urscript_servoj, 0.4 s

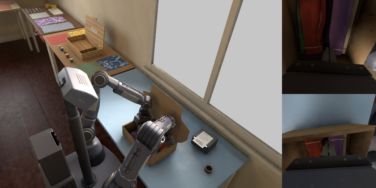R joints -30 28 -12 103 -10 68 116, 384 -104 35, -21 0 -98, -98 0 21, 2. L joints -14 30 12 102 -20 70 -52, 385 82 35, -20 0 -98, -98 1 20, 2. Torso joints 345. Base. Camera -166 -624 1070, 48 61 -63, 81 -59 3
servoj([-0.5219, 0.4862, -0.2101, 1.8009, -0.1703, 1.1791, 2.0225]) # right
rq_move(251) # right
servoj([-0.2469, 0.5212, 0.2125, 1.7740, -0.3417, 1.2216, -0.9127]) # left
rq_move(251) # left
set_torso([0.345])
set_base([0.000, 0.000, 0.0000])

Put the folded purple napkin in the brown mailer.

servoj([-0.5206, 0.4908, -0.2100, 1.7940, -0.1699, 1.1806, 2.0207]) # right
rq_move(209) # right
servoj([-0.2440, 0.5260, 0.2115, 1.7686, -0.3414, 1.2237, -0.9167]) # left
rq_move(209) # left
